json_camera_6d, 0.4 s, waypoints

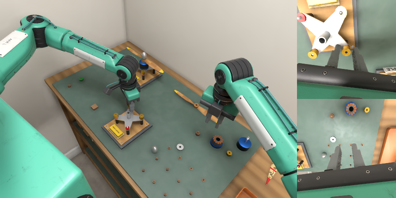R 215 75 682, -2 68 74, 78 47 -41, 25. L -80 28 892, -2 67 74, -43 -67 60, 29. Base. Camera 769, 1 -67 -74
{"right": {"position": [0.215, 0.075, 0.682], "rotation": [0.625, -0.569, 0.534, 0.780, 0.469, -0.413], "gripper": 0.025}, "left": {"position": [-0.080, 0.028, 0.892], "rotation": [-0.902, 0.310, -0.301, -0.432, -0.674, 0.599], "gripper": 0.029}, "base": [0.000, 0.000, 0.000]}

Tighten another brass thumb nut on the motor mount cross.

{"right": {"position": [0.214, 0.074, 0.682], "rotation": [0.626, -0.570, 0.533, 0.780, 0.469, -0.414], "gripper": 0.025}, "left": {"position": [-0.080, 0.027, 0.892], "rotation": [-0.209, 0.723, -0.658, -0.978, -0.164, 0.130], "gripper": 0.029}, "base": [0.000, 0.000, 0.000]}
